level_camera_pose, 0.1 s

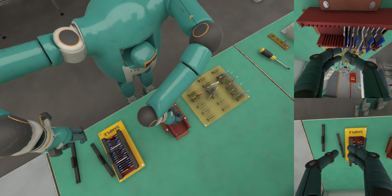R -266 478 22, 0 100 0, 85 0 53, 21, tips 0 -20 145, 12 18 147, -12 18 147. L 126 620 160, 58 78 25, -46 6 88, 6, tips 0 12 144, 12 -11 146, -12 -11 146. Base. Camera 713, -3 93 36, 100 3 0
R434619255500600500585500553021t500500500i500500500m500500500 L531655290558578525454506588006t500500500i500500500m500500500 B500500500

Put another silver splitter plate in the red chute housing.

R434619256500600500585500553022i500501500m500501500 L532650290558578525454507588011t500502501i500498501m500497501
